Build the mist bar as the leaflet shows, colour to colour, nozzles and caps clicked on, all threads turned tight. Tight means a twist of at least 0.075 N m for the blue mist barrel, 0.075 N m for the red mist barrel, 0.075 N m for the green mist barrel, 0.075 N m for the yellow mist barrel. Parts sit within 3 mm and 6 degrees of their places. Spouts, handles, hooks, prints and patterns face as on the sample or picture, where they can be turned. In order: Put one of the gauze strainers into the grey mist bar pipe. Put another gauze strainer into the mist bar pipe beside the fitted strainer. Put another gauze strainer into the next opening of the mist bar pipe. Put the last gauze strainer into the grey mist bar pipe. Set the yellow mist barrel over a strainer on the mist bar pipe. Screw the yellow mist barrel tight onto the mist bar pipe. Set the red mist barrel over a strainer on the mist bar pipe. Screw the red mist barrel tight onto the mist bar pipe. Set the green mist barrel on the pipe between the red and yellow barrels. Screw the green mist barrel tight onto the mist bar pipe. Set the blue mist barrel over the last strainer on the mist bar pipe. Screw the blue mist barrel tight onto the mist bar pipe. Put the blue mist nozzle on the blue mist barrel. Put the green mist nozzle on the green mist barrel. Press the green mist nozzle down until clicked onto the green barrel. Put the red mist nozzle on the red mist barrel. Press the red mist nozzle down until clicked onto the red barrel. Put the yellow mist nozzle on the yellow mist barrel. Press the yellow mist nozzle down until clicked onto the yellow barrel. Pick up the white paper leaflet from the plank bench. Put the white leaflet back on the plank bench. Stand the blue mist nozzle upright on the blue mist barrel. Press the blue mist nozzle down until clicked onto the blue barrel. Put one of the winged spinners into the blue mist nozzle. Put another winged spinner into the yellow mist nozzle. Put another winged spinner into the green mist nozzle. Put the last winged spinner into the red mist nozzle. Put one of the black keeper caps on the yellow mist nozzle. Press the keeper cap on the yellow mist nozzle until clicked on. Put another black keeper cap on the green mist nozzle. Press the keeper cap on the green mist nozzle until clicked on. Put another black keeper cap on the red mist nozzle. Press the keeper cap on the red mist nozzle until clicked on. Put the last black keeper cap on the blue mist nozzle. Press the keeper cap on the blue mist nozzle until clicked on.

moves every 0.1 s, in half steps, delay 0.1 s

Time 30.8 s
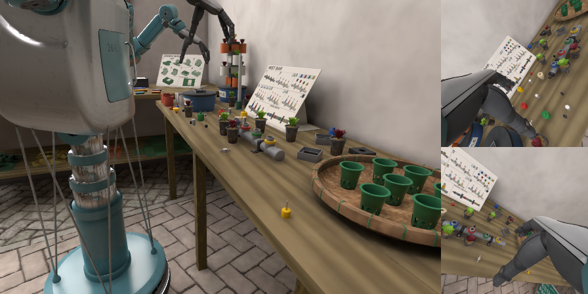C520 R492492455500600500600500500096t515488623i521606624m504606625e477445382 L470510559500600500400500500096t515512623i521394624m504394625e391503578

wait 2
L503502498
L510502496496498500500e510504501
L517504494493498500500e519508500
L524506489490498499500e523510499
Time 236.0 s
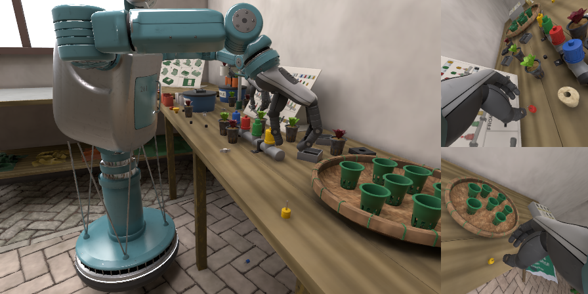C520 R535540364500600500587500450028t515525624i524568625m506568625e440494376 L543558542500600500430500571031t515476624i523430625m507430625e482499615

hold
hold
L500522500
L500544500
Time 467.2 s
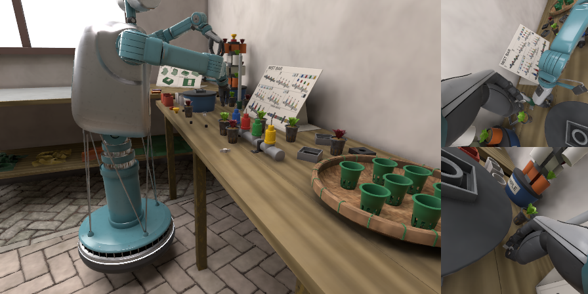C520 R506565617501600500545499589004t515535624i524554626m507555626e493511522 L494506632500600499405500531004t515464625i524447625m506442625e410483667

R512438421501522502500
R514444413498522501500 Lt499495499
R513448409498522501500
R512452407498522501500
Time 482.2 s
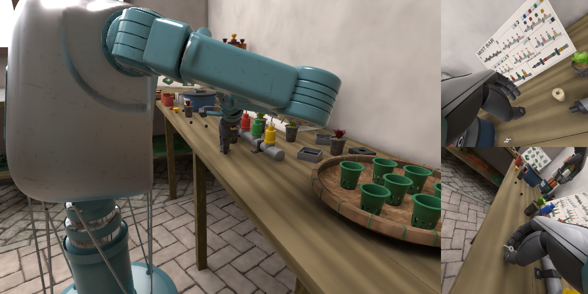C520 R505576454500600500497500600015t516531625i524560626m506562625e539519366 L506536548501600500419500441026t515473624i524433625m507433625e413490544

Rt500506500i500494500m500495500
Rt500507499i500493499m500495500
Rt500508499i500494499m500495500
Rt500505498i500498499m500499499
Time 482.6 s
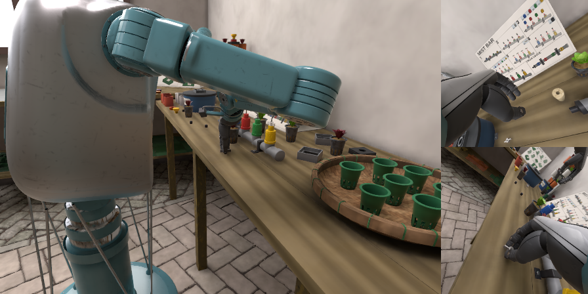C520 R505576454500600500497500600006t515534625i524554626m506556626e539519366 L506536548501600500419500441026t515473624i524433625m507433625e413490544

R500500500t500508497i499498499m500498498
R500488500t500511496i499497498m500497497
R501472502502502499500m500496498
R504462502502514499500i499495498
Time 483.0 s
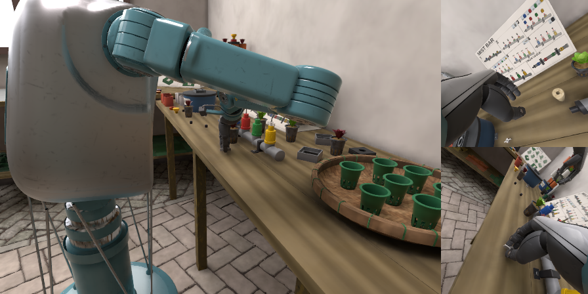C520 R505573454500600500498500600004t515536624i524555625m506557625e540518366 L506536548501600500419500441026t515473624i524433625m507433625e413490544

R507460503500528500500t501508498
R510454505500534500500
R517448508500534500500
R522446512500534500500
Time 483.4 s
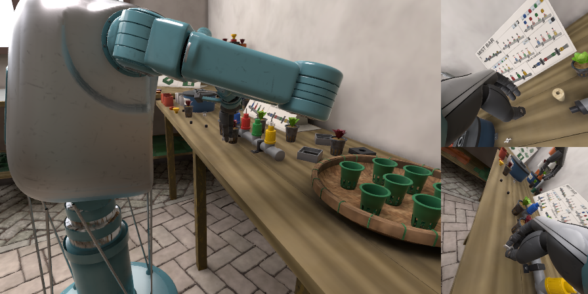C520 R507563455500600501521499598005t515536625i524554625m506557625e541515368 L506536548501600500419500441026t515473624i524433625m507433625e413490544

R526448514500534500500
R529450515500534500500
R531452516500534500500
R534454516500534500500
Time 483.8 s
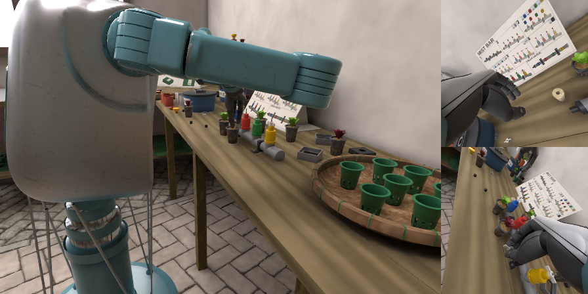C520 R513553458500600501542500591005t515536625i524554625m506557625e542512373 L506536548501600500419500441026t515473624i524433625m507433625e413490544

R535456518500534500500e503468531
R536458520500534500500
R539460520500534500500
R542462521500534500500
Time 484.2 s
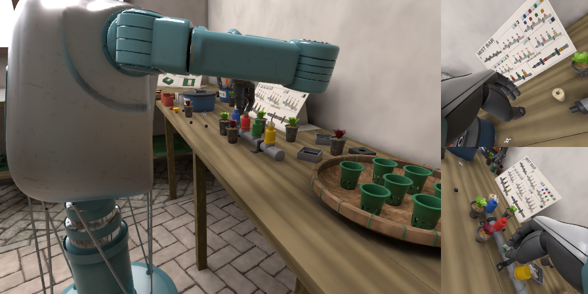C520 R521543463500600501566500575005t515536625i524554625m506557625e542505381 L506536548501600500419500441026t515473624i524433625m507433625e413490544

R543466523500534500500
R547478525499534498500
R546490523499532498500
R530506514500520500500t502509497
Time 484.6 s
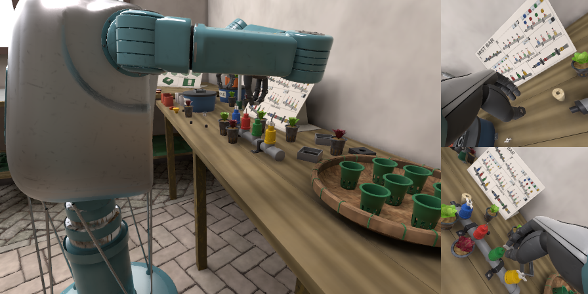C520 R531538468500600500583500556005t515536625i524554625m506557625e542501388 L506536548501600500419500441026t515473624i524433625m507433625e413490544

R510518505
R500516500
hold
hold
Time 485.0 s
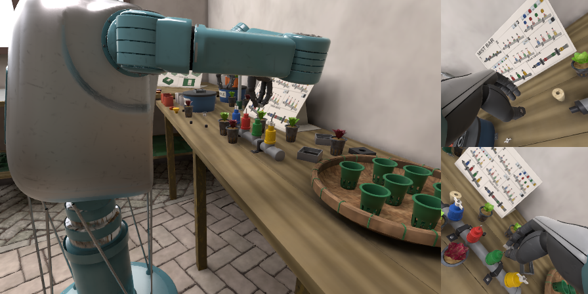C520 R533540468500600500585500553004t516536624i524554625m506557625e541503388 L506536548501600500419500441026t515473624i524433625m507433625e413490544

hold
R500516500499502498500
R499530503499504498500
R499528503
R501514502500504500500
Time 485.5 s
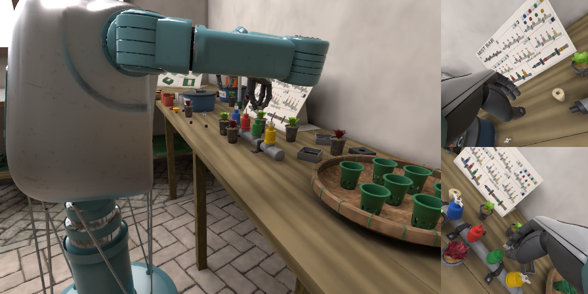C520 R532543468500600500585500552004t516536624i524554625m506557625e541504389 L506536548501600500419500441026t515473624i524433625m507433625e413490544

R500508500500516500500
R500508500500530500500
R500506500500536500500e492496531
R500504500500534500500e493484530
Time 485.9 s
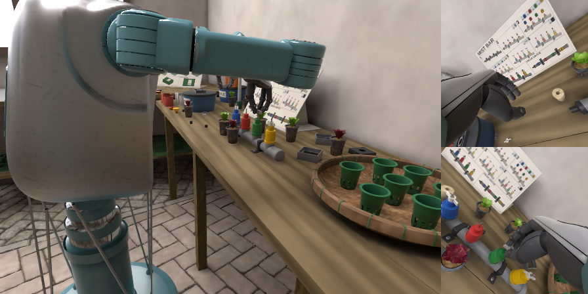C520 R533546469500600500591500542004t516536624i524554625m506557625e540506392 L506536548501600500419500441026t515473624i524433625m507433625e413490544

R500502500500522500500
hold
hold
hold
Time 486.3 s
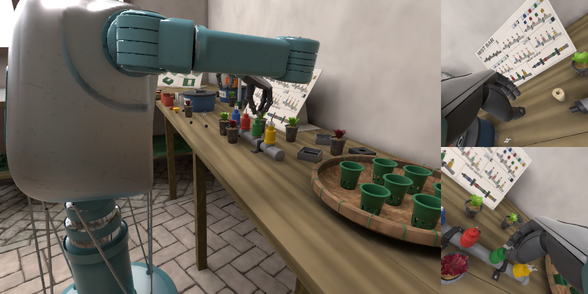C520 R533547469500600500597500526004t516536624i524554625m506557625e539504396 L506536548500600500419500441026t515473624i524433625m507433625e413490544

R500510500t501504499i499498499m500497499e500496500 L481516526500494500500t500501500i500499500m500499500
R500520500t500501500i500499500m500499500e500496500 L463532554500486500500
R500522500t500499500i500501500m500501500e500494500 L454540569500484500500
R501516502t500499500i500502500m500502500e500494500 L452542571500484500500
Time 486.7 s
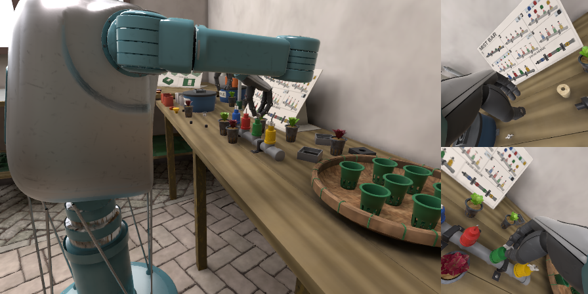C520 R532549469500600500596500526006t516535625i525555626m507557625e539503396 L501540555501600500423500436027t515474624i524432625m507432625e407492545

R500508500t500498500i500502500m500503500e500496500 L451542572500484500500
Rt500497500i500503500m500503500 L451542572500484500500
R500492500t500492500i500510500m500508500 L452542571500484500500
R500478500i500510500 L452542571500484500500
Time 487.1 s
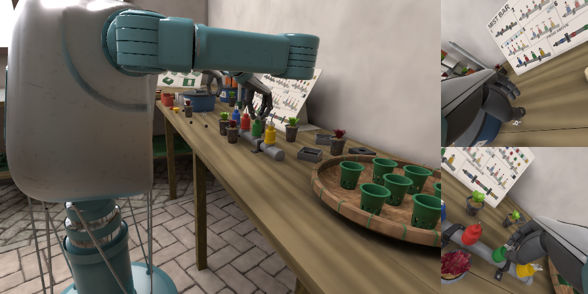C520 R532551469500600500596500526012t516532625i524558625m507561625e539502396 L490549571500600500431500427027t515474624i524432625m507432625e399496546

R500464500 L451540572500482500500
R500454500e501462502 L455540564502484499500
R500444500i499501500e500446500 L473536539503490501500
R499444498e497440499 L490528514
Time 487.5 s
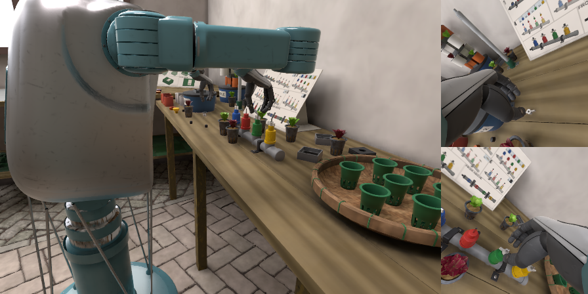C520 R533542469500600500596500526026t516526625i524567625m507567625e540494396 L480558585501600500440500420027t515474624i524432625m507432625e395500546

R499464498t499500500 L500514500500500500500
R500488500 L502506499
hold
hold
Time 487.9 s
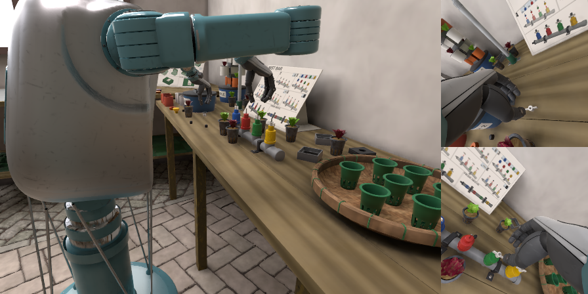C520 R532536468500600500597500526026t515526625i523567625m507567625e539490396 L480561586500600500441500420027t515474624i524432625m507432625e396501546

L497516499
L497534499
L498546501e510510501
L500546500
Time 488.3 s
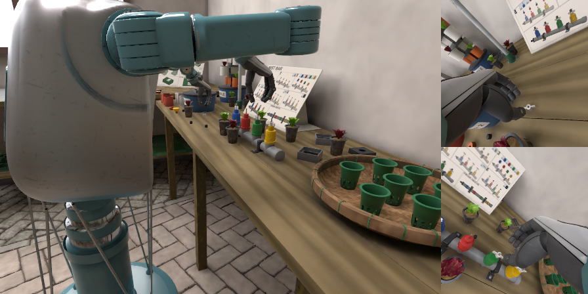C520 R532536469500600500597500526026t515526625i523567625m507567625e539490396 L480566586500600500441500420027t515474624i524432625m507432625e396502546

L502542499
L500536500
L498524501
L499514498
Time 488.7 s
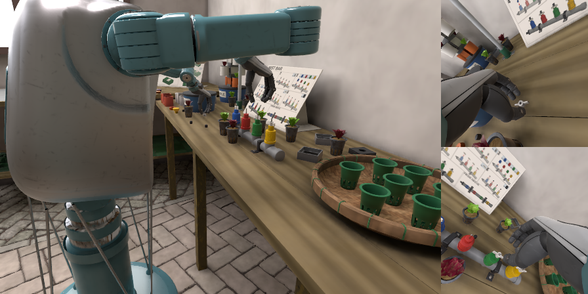C520 R532536469500600500596500526026t515526625i523567625m507567625e539490396 L480574586500600500441500420027t515474624i524432625m507432625e398505546

L500506500
hold
hold
hold
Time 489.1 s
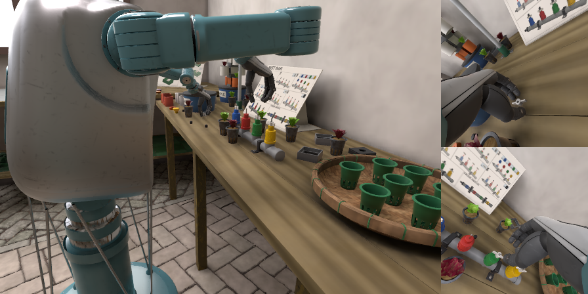C520 R532536469500600500597500526026t515526625i523567625m507567625e539490396 L480576586500600500441500420027t515474624i524432625m507432625e398505546

R504482469500486500500 Lt501495500i500505500m500505500
R509462435500474500500 L500502500
R511452417500468500500 Li500505500m500505500
R510452415500468500500 Lt500496500i500505500m500506500
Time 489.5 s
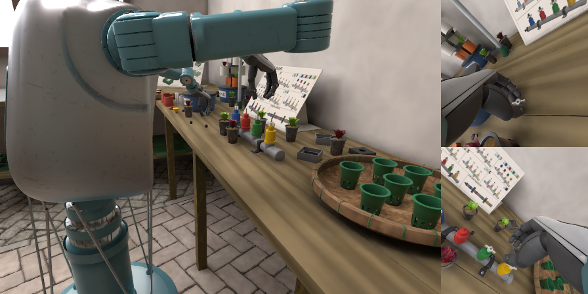C520 R534530457501600500591499541026t515526625i523567625m507567625e542487381 L480576586500600500441500420018t515470624i524437625m507437625e398506546

R511456420500468500500 Li500505500m500505500
R510460430498470501500 Lt500496500i500505500m500506500
R505476456498480501500 Lt500496500i500505500m500506500
Lt500496500i500505500m500506500
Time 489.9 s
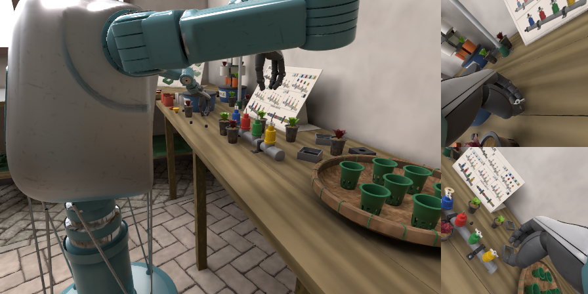C520 R536522443501600500581499559026t515526625i523567625m507567625e541486360 L480576586500600500441500420008t515466624i524443626m507443626e398506546

Lt500501500i500506500m500501500
Lt500498499i500501499m500502499
Lt500493498i499502499m499503498
L500498500t501491497m499504498
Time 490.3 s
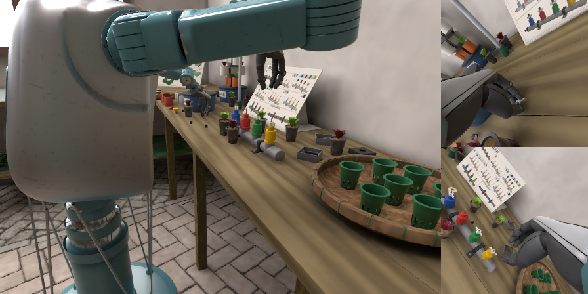C520 R536522443500600500581500559026t515526625i523567625m507567625e541486360 L480576586500600500441500420006t515466624i524445625m507445625e398506546

L500484500i499502499
L502466496t500493498i499503498
L511446476500502500500i499504498
L521434456500504500500
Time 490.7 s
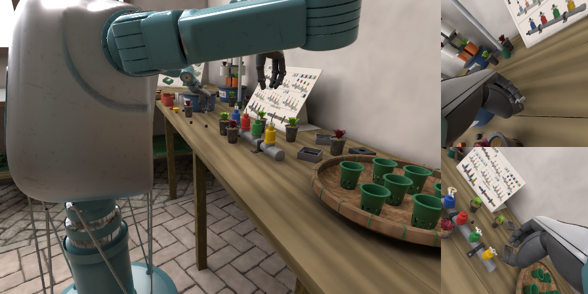C520 R536522443500600500581500559026t515526625i523567625m507567625e541486360 L480571585500600500440500420005t516465624i524444625m506445625e397504546

L530432436501506502500
L534438424499506503500e514472500
L539444416498506501500e526472500
L541448412500506500500t500493498m500504498e531476500
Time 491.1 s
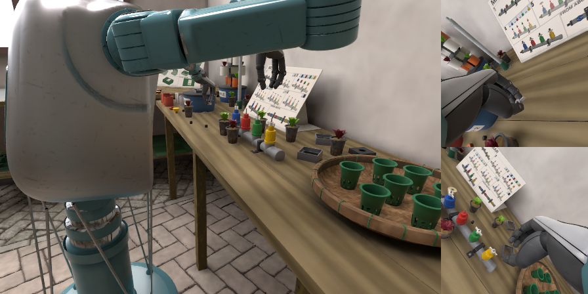C520 R536521443500600500581500559026t515526625i523567625m507567625e541486360 L487557570500600500437500422005t516465624i524445625m506445625e398499546

R500500500 L543452411500506500500
L543454411498506501500
L542456409498506501500
L543460407500506500500
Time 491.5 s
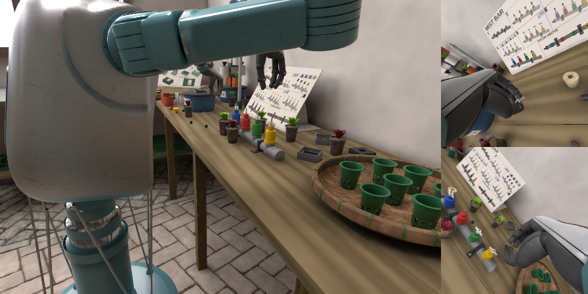C520 R536521443500600500581500559026t515526625i523567625m507567625e541486360 L497545548500600500433500425004t516465624i524445625m506446625e408494545

L544464406500506500500e560476486
L544468406500506500500e568476480
L544472406498506501500e570482477
L546478404497506499500e572482471
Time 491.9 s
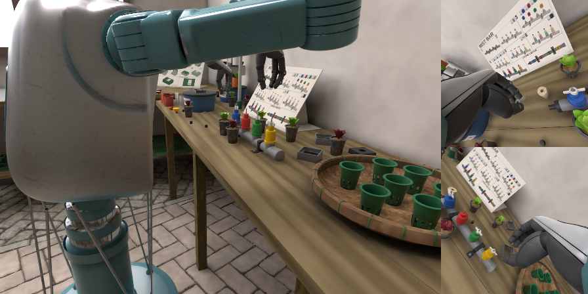C520 R536522443500600500581500559026t515526625i523567625m507567625e541486360 L506538528500600500430500428004t516465624i524445625m506446625e422490541

L548480403499506498500
L547484402500506500500
L547492402500504500500
L547500402500504500500e574494448
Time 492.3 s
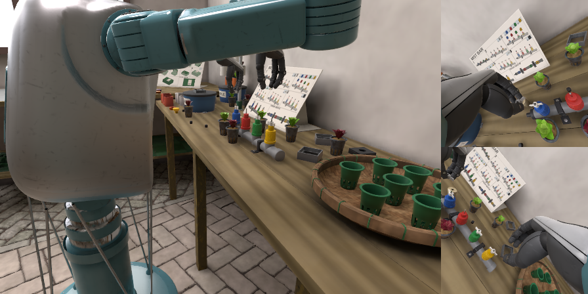C520 R536521443500600500581500559026t515526625i523567625m507567625e541486360 L515535509500600500428500431004t516465624i524445625m506446625e434487535

L545510403500506500500e571496443
L542518409500506500500e565502442
L526524443e538514466
L509524480499502498500e512516490
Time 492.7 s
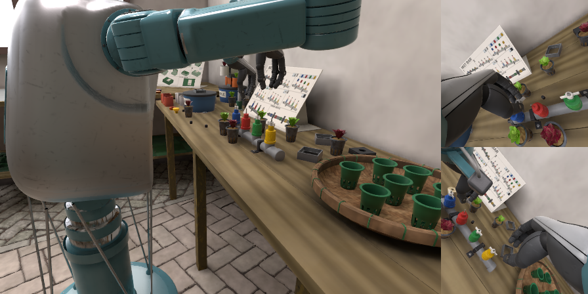C520 R536522443500600500581500559026t515526625i523567625m507567625e541486360 L524537489499600500425500434004t516465624i524445625m506446625e450487523

L500516500
hold
Lt499493498
hold
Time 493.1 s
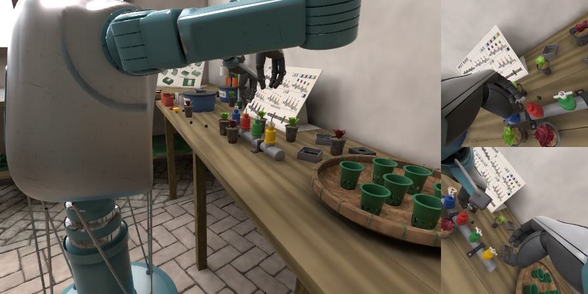C520 R536522443500600500581500559026t515526625i523567625m507567625e541486360 L525540489500600500425500434004t515465624i524445625m506446625e451489522

L500502500500502500500
L501514502500514500500
L502526503500524500500
L502524503500518500500
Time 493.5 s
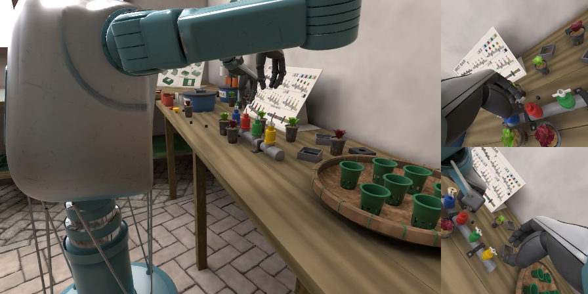C520 R536521443500600500581500559026t515526625i523567625m507567625e541486360 L525542489500600500421500439004t515465624i524445625m506446625e451490523

L499516503500508500500
L500508500500516500500
L500506500500530500500
L500504500500536500500
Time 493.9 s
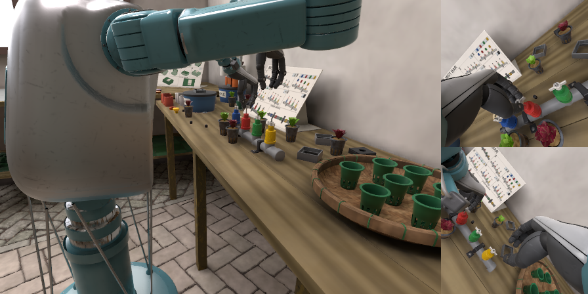C520 R536521443500600500581500559026t515526625i523567625m507567625e541486360 L525546489500600500412500453004t515465624i524445625m506446625e447493526

L499504498500534500500
L500502500500522500500e489498509
hold
hold
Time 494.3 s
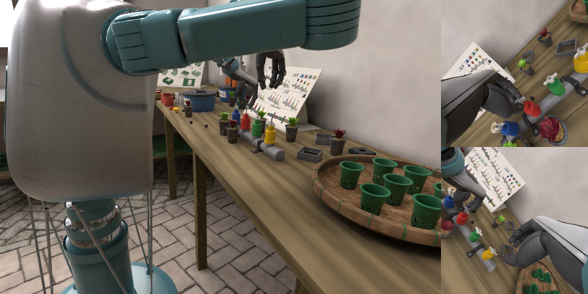C520 R536522443500600500581500559026t515526625i523567625m507567625e541486360 L525546489500600501405500469004t515465624i524445625m506446625e445493528

hold
L500512500t500496499i500502499m500502499
L500522500t500501500i500501500m500501500
L500524500i500499500m500499500
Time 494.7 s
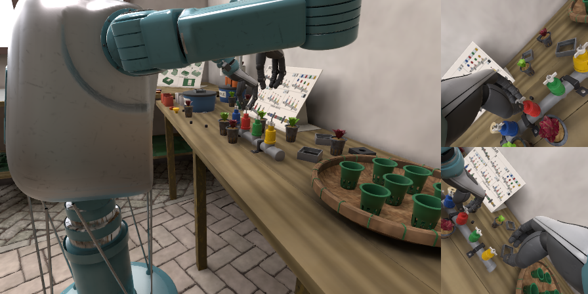C520 R536521443500600500581500559026t515526625i523567625m507567625e541486360 L525548489500600500405500469006t515466624i524445625m506445625e445494528

L500516500t500501500i500498500m500498500
L500510500t500502500i500497500m500497500
L500502500t500503500i500497500m500497500
L500484500t500508500i500491500m500489500
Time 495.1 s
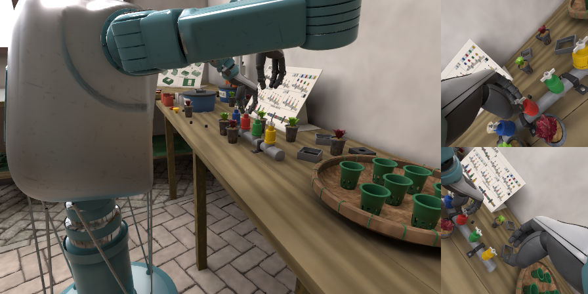C520 R536521443500600500581500559026t515526625i523567625m507567625e541486360 L525551489500600500405500469011t515468624i524442625m506442625e445496528

L500468500500502500500t500506500
L500460500500510500500t500503500i500494500m500493500
L503458501498518501500i500497500m500498500
L507466503498528501500e488480508
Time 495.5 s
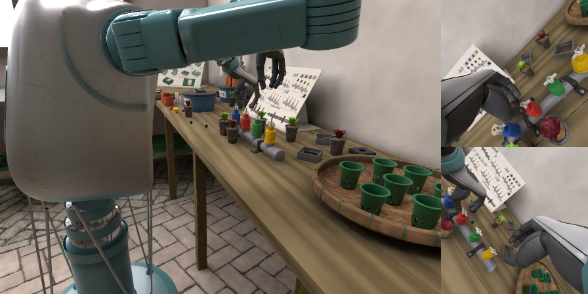C520 R536521443500600500581500559026t515526625i523567625m507567625e541486360 L525543489499600500403499475025t515473624i524433625m506433625e444492529

L513476506497536499500
L519484507497538499500
L521490508497538499500
L521492508498538501500
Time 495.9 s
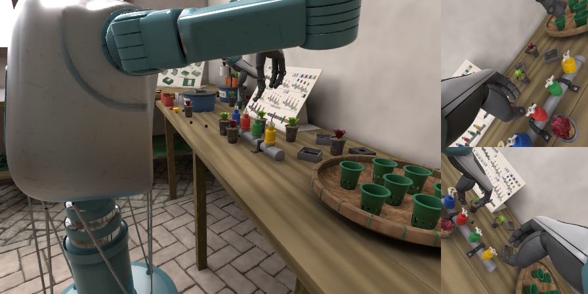C520 R536522443500600500581500559026t515526625i523567625m507567625e541486360 L529539490499600498400499503025t515473624i524433625m506433625e442491530

L521494508498538501500
L523496507497538499500
L524496508497538499500
L524496508497538499500
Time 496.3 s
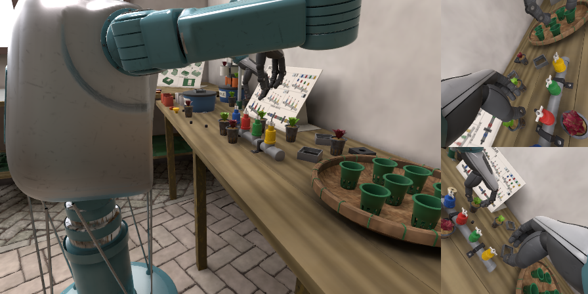C520 R536521443500600500581500559026t515526625i523567625m507567625e541486360 L533538492498600497404499527025t515473624i524433625m506433625e444494529

L523496507498538501500
L521494508500538500500
L519496507499536498500
L512508504500522500500
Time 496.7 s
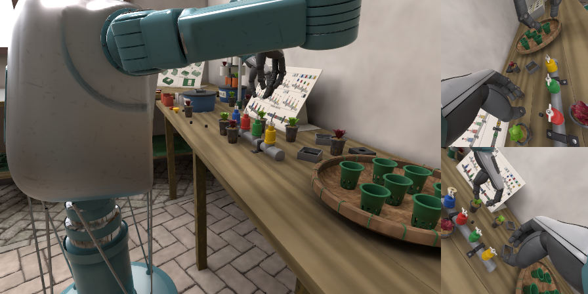C520 R536521443500600500581500559026t515526625i523567625m507567625e541486360 L538537493497600496417500555025t515473624i524433625m506433625e451497523

L506520501
L501516502
hold
hold
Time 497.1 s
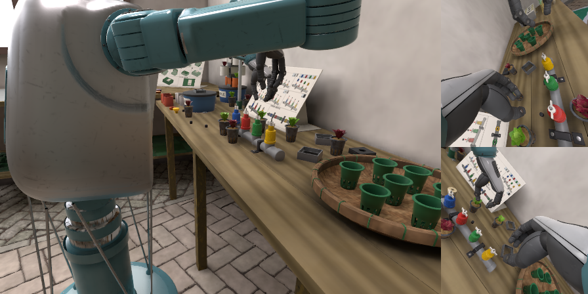C520 R536521443500600500581500559026t515526625i523567625m507567625e541486360 L539539494497600496419499558025t515473624i524433625m506433625e452499521

L500500500
L500508500
L500544500
L500582500e497538502
L500602500e497548499
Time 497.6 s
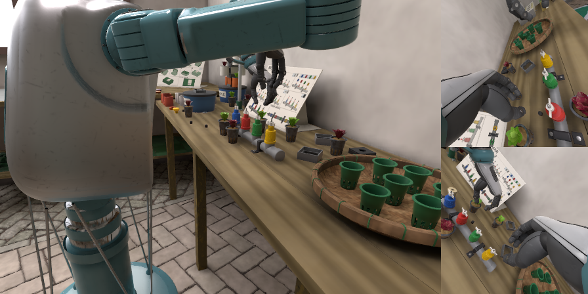C520 R536522443500600500581500559026t515526625i523567625m507567625e541486360 L539548494497600496418499558025t515473624i524433625m506433625e452503521

L500598500499500498500e497550495
L499574498
L499552498
L499544498
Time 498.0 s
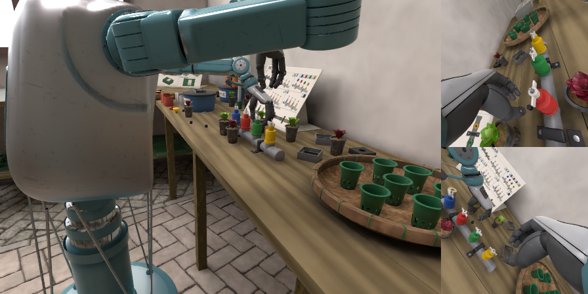C520 R535521443500600500581500559026t515526625i523567625m507567625e541486360 L539564493497600496418500558025t515473624i524433625m506433625e451511521

L499544498
L498540497
L501532497
L500522500
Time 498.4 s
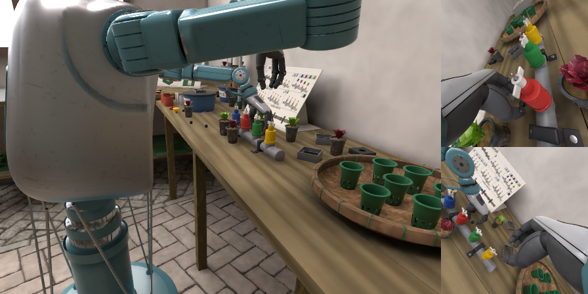C520 R536521443500600500581500559026t515526625i523567625m507567625e541486360 L538574493497600496418500558025t515473624i524433625m506433625e452517518

L500514500
hold
hold
hold
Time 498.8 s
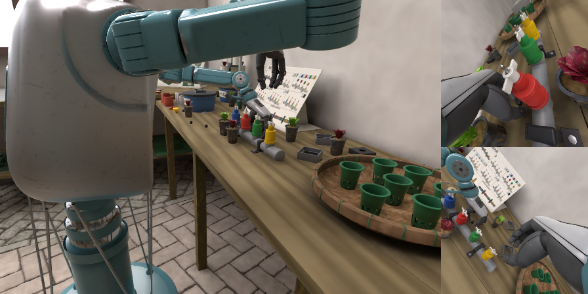C520 R536521443500600500581500559026t515526625i523567625m507567625e541486360 L538576493497600496418500558025t515473624i524433625m506433625e452518518

R521486482 L500502500t500495500i500504500m500505500
R546472464
R558464454 L500502500i500504500m500505500
R559464451 Lt500496500i500504500m500505500
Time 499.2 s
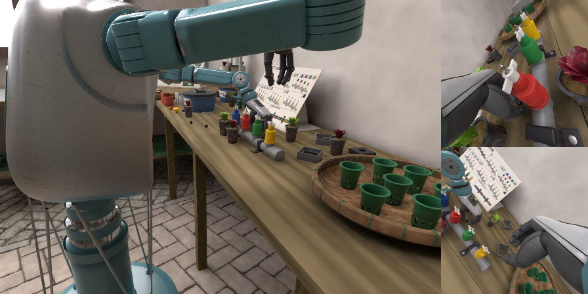C520 R543517437500600500581500559026t515526625i523567625m507567625e539486352 L539576493497600496418500558017t515469624i524437625m506437625e452518518

R560464450 Li500504500m500505500
R560464450 Lt500496500i500504500m500505500
R556464455 Lt500496500i500504500m500505500
R549470462 Lt500496500i500504500m500505500
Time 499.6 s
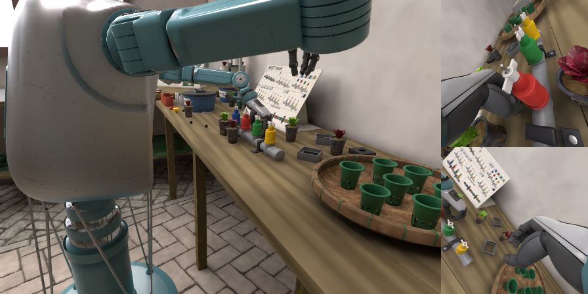C520 R555510427500600500581500559026t515526625i523567625m507567625e536486344 L539576493497600496418500558009t515465624i524441625m506443625e452518518

R530482476 Lt500501500i500505500m501500500
L498500501t500496499i499501500m500501499
L498488501t501489497i499503499m500504498
L500470500t502483495i499505498m499507497
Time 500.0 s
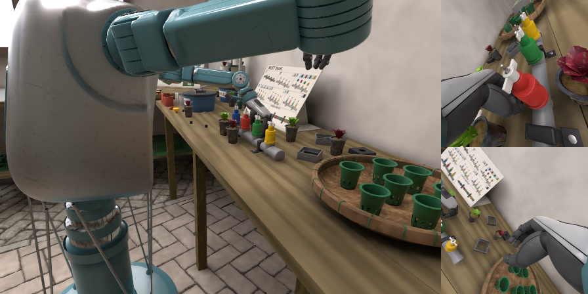C520 R560506423500600500581500559026t515526625i523567625m507567625e535486341 L538575493497600496418500558007t515465625i524443626m507444625e451518518

R500500500 L501446497500488500500t501484495i499507497e494466520
L501428497500476500500i498509497m499508497e489450528
L500414493498472501500t501486495i497510496e488442526
L500406488498472501500i497511496m500504499
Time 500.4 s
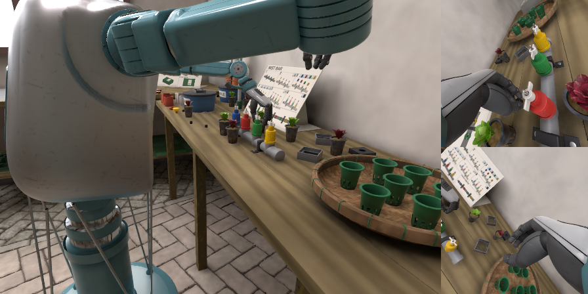C520 R560506423500600500581500559026t515526625i523567625m507567625e535486341 L538563493498600496412500548001t515461624i525442626m506449624e450511522

L500406478500470500500t502486495i497512496
L502410466500470500500
L502426447498470501500
L503444427498470501500
